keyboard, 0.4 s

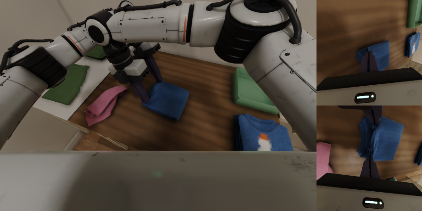R -55 365 256, 30 94 -15, 84 -34 -42, 3. L 3 365 377, 44 85 -29, 77 -52 -36, 4. Base. Head 0 58. Camera 423, 0 85 53, 100 0 0

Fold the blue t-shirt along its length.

R> a4 f15 w2 x3 L> a5 f15 w2 x4
